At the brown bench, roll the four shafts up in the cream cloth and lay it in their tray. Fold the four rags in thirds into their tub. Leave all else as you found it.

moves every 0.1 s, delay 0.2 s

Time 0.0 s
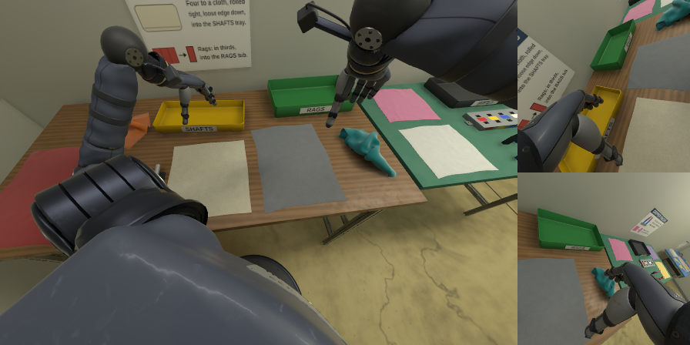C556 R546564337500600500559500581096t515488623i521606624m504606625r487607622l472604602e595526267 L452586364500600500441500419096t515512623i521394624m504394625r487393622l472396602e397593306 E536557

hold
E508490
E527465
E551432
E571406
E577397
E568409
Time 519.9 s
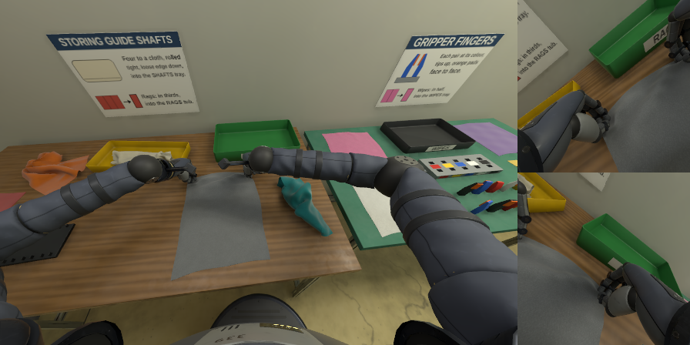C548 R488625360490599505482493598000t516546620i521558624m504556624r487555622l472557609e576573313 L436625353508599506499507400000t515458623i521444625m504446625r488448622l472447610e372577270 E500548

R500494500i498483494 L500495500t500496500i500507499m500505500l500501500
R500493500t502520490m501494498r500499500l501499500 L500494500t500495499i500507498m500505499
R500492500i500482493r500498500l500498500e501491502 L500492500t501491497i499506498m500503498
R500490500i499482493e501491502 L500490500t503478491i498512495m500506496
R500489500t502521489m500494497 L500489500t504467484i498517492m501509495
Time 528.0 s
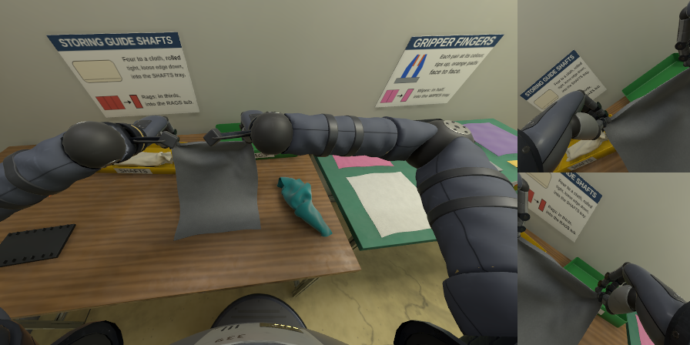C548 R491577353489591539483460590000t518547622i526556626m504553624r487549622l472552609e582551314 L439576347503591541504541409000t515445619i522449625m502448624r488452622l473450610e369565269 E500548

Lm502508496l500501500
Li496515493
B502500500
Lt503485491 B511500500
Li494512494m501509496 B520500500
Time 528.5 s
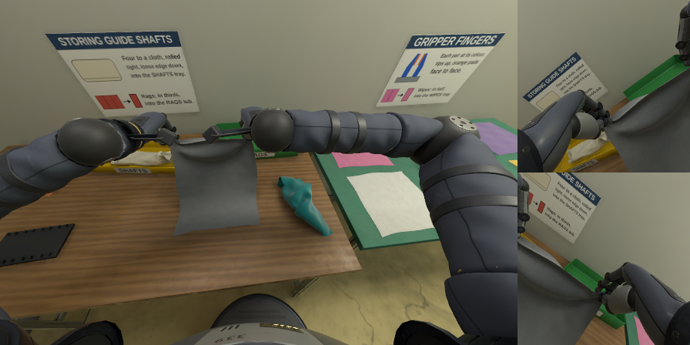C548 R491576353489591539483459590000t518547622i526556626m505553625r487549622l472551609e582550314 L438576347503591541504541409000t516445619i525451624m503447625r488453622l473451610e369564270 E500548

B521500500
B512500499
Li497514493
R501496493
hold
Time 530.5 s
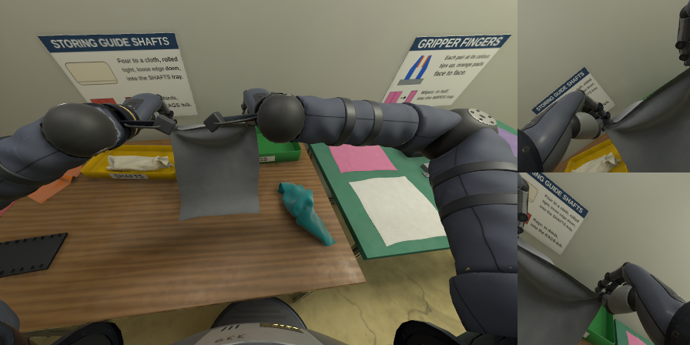C548 R494561355487585551484447583000t518547622i526556626m505553625r487549622l472551609e585545312 L441561349501585553503553415000t516443617i525453624m503449625r488453622l473451610e371563274 E500548

R508475505508500501500 L508475504508500501500
R511477507506500501500 L510477507507500501500
R513479508505500501500 L512479509505500500500
R514481509504500501500 L514481509504500500500e513493519
R515482510504500500500 L515482509504500501500
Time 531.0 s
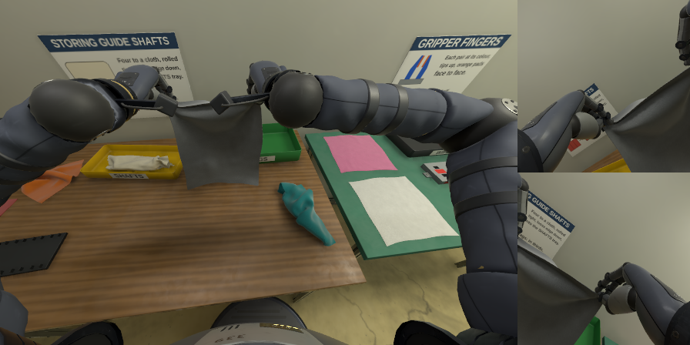C548 R499547359486577562485436576000t518547622i526556626m505553625r487549622l472551609e590540310 L446547353500577564502564423000t516443617i525454624m503449625r488453622l473451610e376561282 E500548

R515482510504500500500 L516482509504500501500
R516483510504500501500 L515483510504500500500
R515485511504500501500 L515484511505500500500
R515487512504500500500e512497492 L515487513504500500500
R516489514503500500500e511497492 L515490515
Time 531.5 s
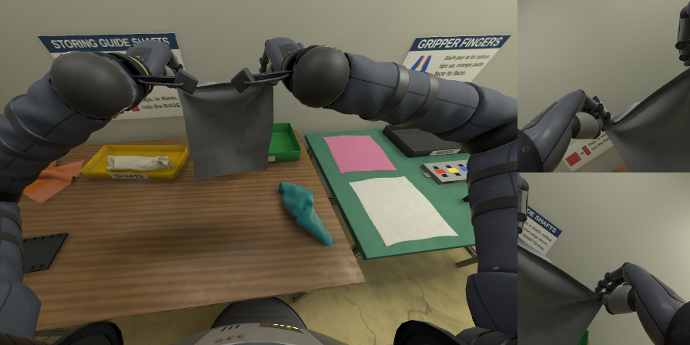C548 R506538364485572567486431571000t518547622i526556626m505553625r487549622l472551609e596539306 L454538358499572569502569428000t516443617i525454624m503449625r488453622l473451610e384558292 E500548

R516492516e511500493 L515493516502500500500
R516495518 L516495517
R515497519 L516497519
R516497520501501500500 L515497519
R515497519 L515497519501500501500
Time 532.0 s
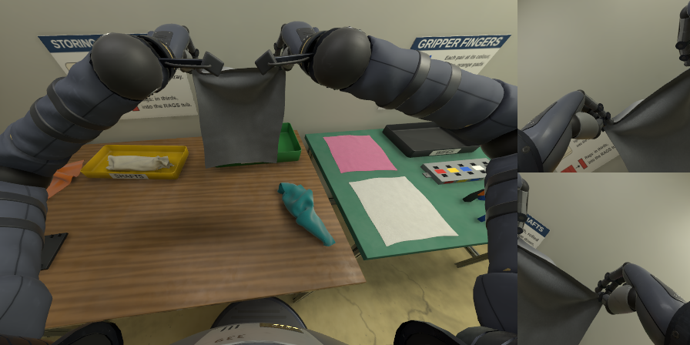C548 R515534373485571569486429569000t518547622i526556626m505553625r487549622l472551609e602539303 L462534368499570571502571430000t516443617i525454624m503449625r488453622l473451610e393557301 E500548

R514497517501500500500 L514497517e514496510
R512498515 L512497515501500500500e512496508
R510499513 L509498513e509499506
R507499511 L506499511e509498505
R504500509 L504500509
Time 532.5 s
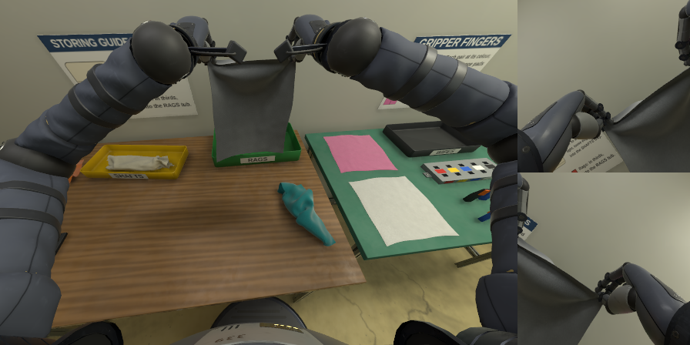C548 R522533382485570570486429569000t518547622i526556626m505553625r487549622l472551609e604540301 L469533377499570572502572430000t516443617i525454624m503449625r488453622l473451610e400555306 E500548

R503499508 L503499508
R503500508 L503501508
R503500507 L503500507
R502500504 L502500504
hold
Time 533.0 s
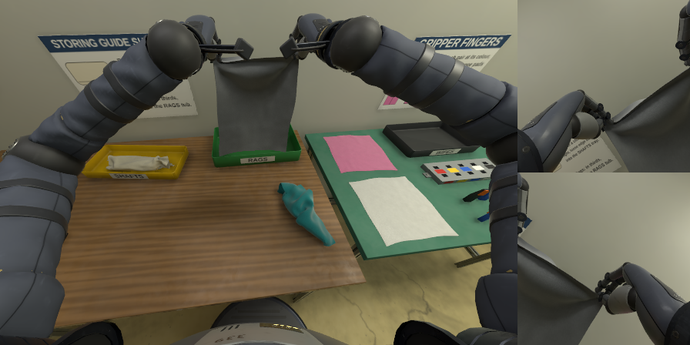C548 R524533387485570570486429569000t518547622i526556626m505553625r487549622l472551609e604541302 L471533381499570572502572430000t516443617i525454624m503449625r488453622l473451610e403555307 E500548

hold
hold
hold
hold
hold
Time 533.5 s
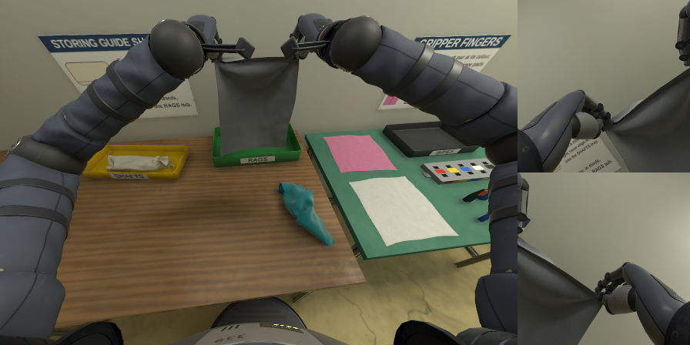C548 R524533387485570570486429568000t518547622i526556626m505553625r487549622l472551609e604541302 L471533382499570572502572430000t516443617i525454624m503449625r488453622l473451610e403555308 E500548

hold
hold
hold
hold
hold
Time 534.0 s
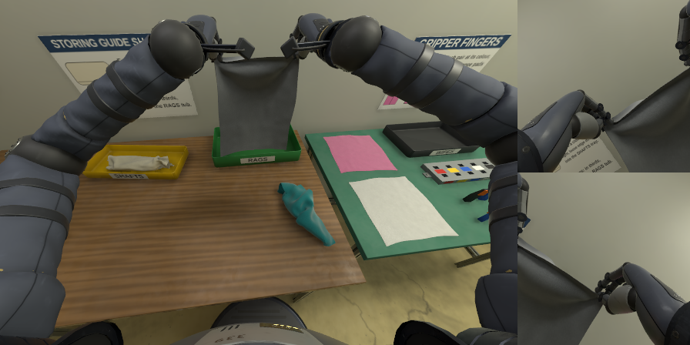C548 R524533387485570570486429568000t518547622i526556626m505553625r487549622l472551609e604541302 L471533381499570572502572430000t516443617i525454624m503449625r488453622l473451610e403555308 E500548

hold
hold
hold
hold
R501501504 L501501504
R502502508 L502502508
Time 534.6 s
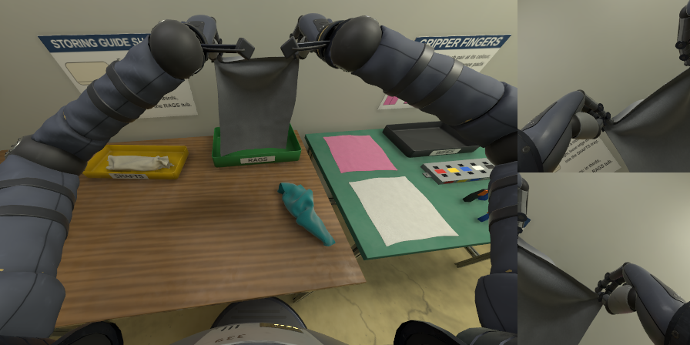C548 R524533387485570570486429568000t518547622i526556626m505553625r487549622l472551609e604541302 L471533381499570572502572430000t516443617i525454624m503449625r488453622l473451610e403555308 E500548

R503503510 L502503510
R503503509e500499500 L503503509
R502506504 L502506504499500500500
R501509499499500500500 L501510498498500500500
R500513496498500500500 L500513496498500500500
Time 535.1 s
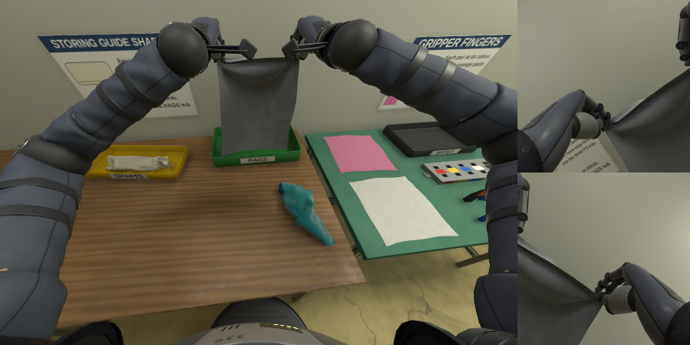C548 R525535391485570570486429569000t518547622i526556626m505553625r487549622l472551609e603542302 L472535385499570571502571430000t516443617i525454624m503449625r488453622l473451610e405556308 E500548

R500513496497500500500 L500513496498500499500
R500512495497500500500 L500511495498500499500
R501509493498500500500 L500509493497500500500
R501508492498500500500 L501508491497500500500
R501508492498500499500 L501507492498500500500
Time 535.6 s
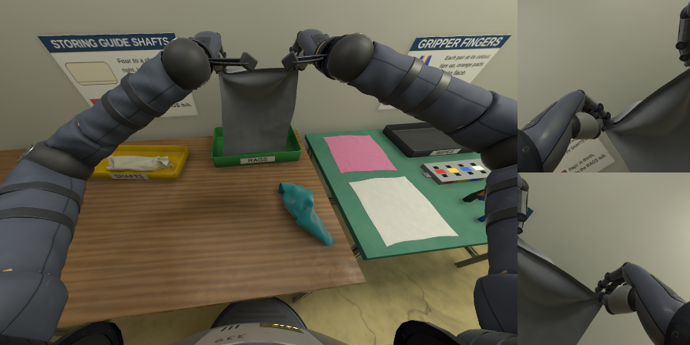C548 R525542389485573567486432572000t518547622i526556626m505553625r487549622l472551609e605544301 L472542383499573568502568427000t516443617i525454624m503449625r488453622l473451610e404559308 E500548

R501507495498500499500 L501507495
R500506498499500500500 L500506498e498499499
R500505500 L499505500
R500505501 L499504501
R500505504e500498500 L500505504499500500500
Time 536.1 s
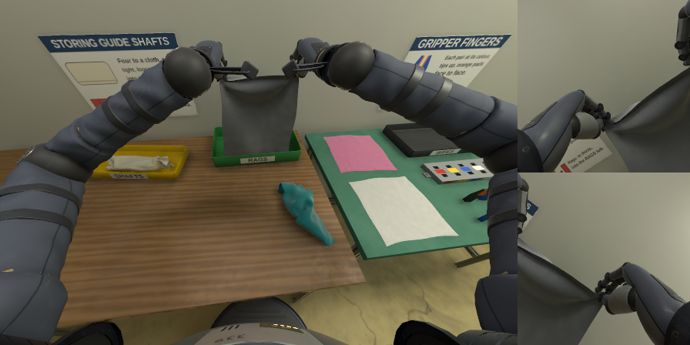C548 R525545387486574565486433573000t518547622i526556626m505553625r487549622l472551609e606545301 L473545381499574567502567426000t516443617i525454624m503449625r488453622l473451610e403560307 E500548

R499506508499500500500e497497502 L499506508
R498505510e495501504 L499506510499500500500
R499506511498500500500 L498507511498500500500
R499508512498500500500 L498508513497500500500
R499510513497500499500 L499510513497500499500
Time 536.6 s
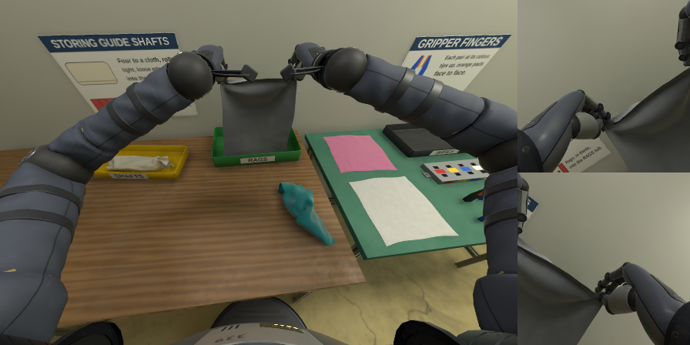C548 R525548391486576564486435574000t518547622i526556626m505553625r487549622l472551609e604546302 L472548385499576565502565424000t516443617i525454624m503449625r488453622l473451610e404561307 E500548

R498511514496500499500 L499511514497500499500
R498510514496500500500 L498511514496500499500
R498511514496500500500 L498511514496500500500
R499512514497500499500 L498511514497500500500
R499513515496500499500 L498513515496500500500
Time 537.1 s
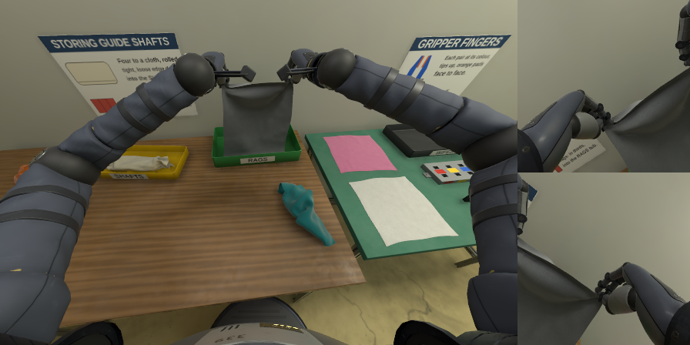C548 R524554398486580558485440579000t518547622i526556626m505553625r487549622l472551609e600547305 L471554392500580560503560420000t516443617i525454624m503449625r488453622l473451610e406562308 E500548

R498515517496500500500 L498515517495500499500
R498516518496500500500 L498517518495500499500
R498517518496500499500e487501507 L498517518496500499500
R498517518495500499500e486499507 L498517517496500500500
R498516518495500500500e484501508 L498516517496500500500
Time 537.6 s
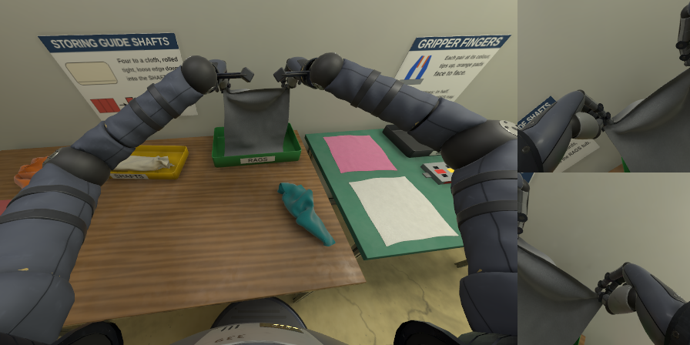C548 R523563407487585552484447583000t518547622i526556626m505553625r487549622l472551609e594548309 L470563401501585553503553415000t516443617i525454624m503449625r488453622l473451610e409564310 E500548

R498516517496501500500e484502507 L498516517496500499500e507499503
R499516517496501500500 L498516518496500499500
R499516518496500499500 L498516518496500500500
R498517518496500499500 L498518517495500500500
R498517518496500499500 L498517517495500499500
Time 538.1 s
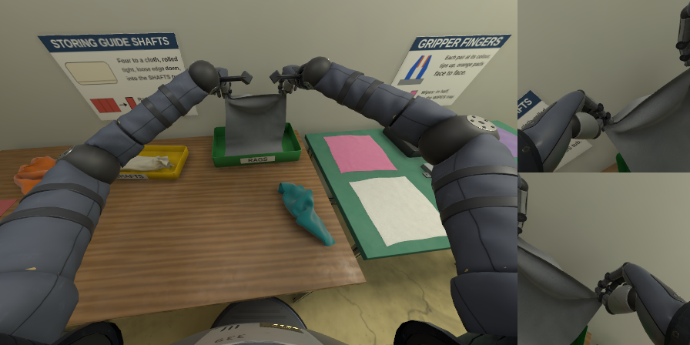C548 R522572416488589544484454587000t518547622i526556626m505553625r487549622l472551609e585549313 L469572410502589546504546411000t516443617i525454624m503449625r488453622l473451610e414564312 E500548

R498516516496500500500 L497515516496500499500
R499509510497500500500 L499509510
hold
L500499499
hold
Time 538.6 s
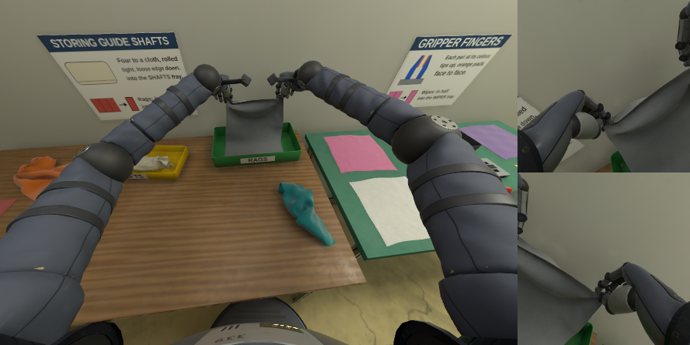C548 R521578423488592539483460590000t518547622i526556626m505553625r487549622l472551609e576551315 L469578416503591541504540409000t516443617i525454624m503449625r488453622l473451610e419565313 E500548

hold
hold
R500501501
L499500500
hold
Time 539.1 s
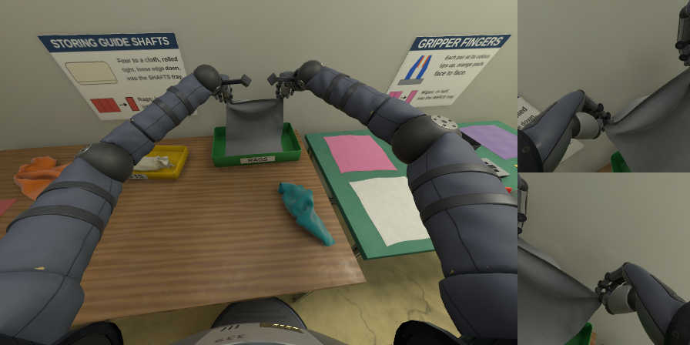C548 R521578423488591539484460590000t518547622i526556626m505553625r487549622l472551609e576551315 L469578416503591541504541409000t516443617i525454624m503449625r488453622l473451610e419565313 E500548

hold
hold
hold
hold
hold
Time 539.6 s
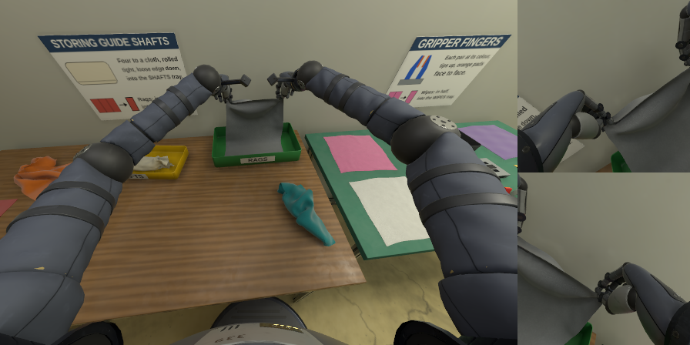C548 R521578423488591539484460590000t518547622i526556626m505553625r487549622l472551609e576551316 L468578417503591541504541409000t516443617i525454624m503449625r488453622l473451610e419565313 E500548

hold
hold
R501502492496500499500 L501502492496500500500
R502505484493500499500 L502505484492500499500
R502507482492500499500 L502507482491500499500
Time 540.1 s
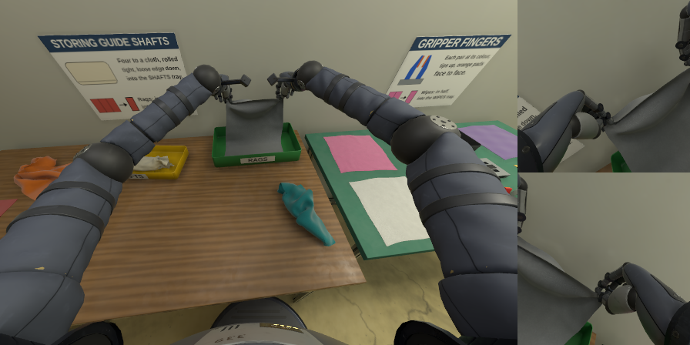C548 R521579421489592537483462591000t518547622i526556626m505553625r487549622l472551609e577551315 L468579415503592539504539408000t516443617i525454624m503449625r488453622l473451610e419565313 E500548

R502509484491500499500 L502509484491500500500
R502510485491500499500 L502510486492500499500
R502510486492500499500 L501510486492500499500
R502511486492500499500 L501510486491500499500
R502511486491500499500 L501511486491500499500
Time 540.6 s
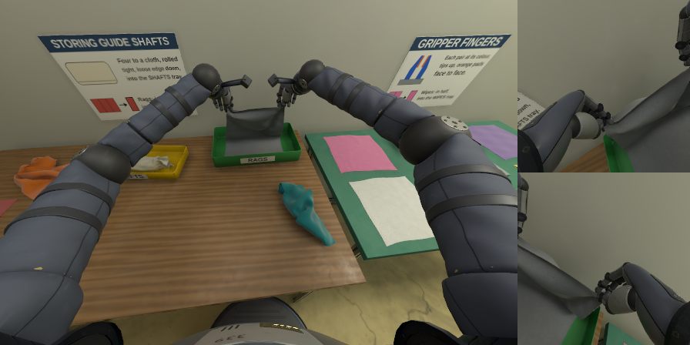C548 R522584412491597523483476596000t518547622i526556626m505553625r487549622l472551609e580551314 L470584406504597524505524403000t516443617i525454624m503449625r488453622l473451610e417566312 E500548

R502512486491500499500e501497500 L502512486492500499500
R501512488492500499500 L501512488492500500500
R501507492 L500507492495500500500
hold
L500500499
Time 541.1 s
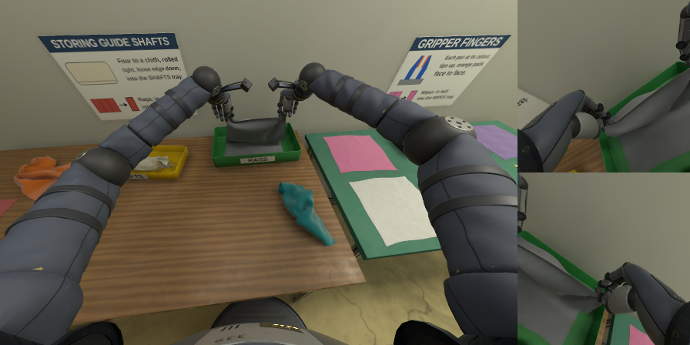C548 R523590406492599509483489598000t518547622i526556626m505553625r487549622l472551609e582551314 L470589400505599511505511401000t516443617i525454624m503449625r488453622l473451610e417567312 E500548

hold
hold
hold
hold
hold
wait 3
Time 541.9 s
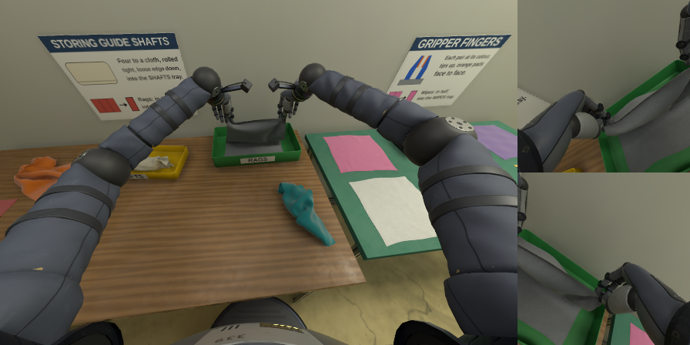C548 R523590405492599510483489598000t518547622i526556626m505553625r487549622l472551609e582551314 L470590399506599511505510401000t516443617i525454624m503449625r488453622l473451610e417567312 E500548

hold
R499505491 L499505491
R498510483 L498510483e486506494
R498513478 L498513479
R499513478 L498512479
R499514479 L498513479
